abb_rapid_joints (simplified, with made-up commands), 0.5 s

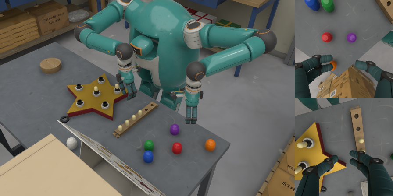R joints 95 16 -67 90 86 -96 12, 371 103 118, -1 0 -100, 17 98 0, 27, tips 0 -23 145, 12 22 147, -12 22 146. L joints 88 110 -83 124 -76 78 -109, 319 419 144, -2 0 -100, -77 -64 1, 48, tips 0 33 129, 12 -32 131, -12 -32 131. Torso joints 480. Base. Camera 1048 808 948, -57 -49 -66, -66 75 1
T_ROB_R: MoveAbsJ [95.2,16.3,-66.7,89.7,86.1,-96.3,11.8], v10, fine, tool0;
T_ROB_R: g_MoveTo 27.3;
T_ROB_R: Set_thumb [0.0,-22.6,145.0];
T_ROB_R: Set_index [11.5,22.0,146.9];
T_ROB_R: Set_middle [-11.5,21.5,146.4];
T_ROB_L: MoveAbsJ [87.7,110.4,-82.9,123.6,-76.5,78.2,-109.1], v10, fine, tool0;
T_ROB_L: g_MoveTo 48.0;
T_ROB_L: Set_thumb [0.0,33.2,129.1];
T_ROB_L: Set_index [11.5,-32.2,130.5];
T_ROB_L: Set_middle [-11.5,-31.7,130.7];
Set_torso [479.6];
Set_base [0.0,0.0,0.0];

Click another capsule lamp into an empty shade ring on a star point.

T_ROB_R: MoveAbsJ [95.4,2.9,-70.3,75.5,81.6,-91.8,9.1], v200, fine, tool0;
T_ROB_R: g_MoveTo 27.1;
T_ROB_R: Set_thumb [0.0,-22.6,144.7];
T_ROB_R: Set_index [11.5,21.9,146.9];
T_ROB_R: Set_middle [-11.5,21.7,146.4];
T_ROB_L: MoveAbsJ [87.7,110.4,-82.9,123.6,-76.4,78.2,-109.0], v10, fine, tool0;
T_ROB_L: Set_thumb [0.0,33.6,129.5];
T_ROB_L: Set_index [11.5,-32.6,130.4];
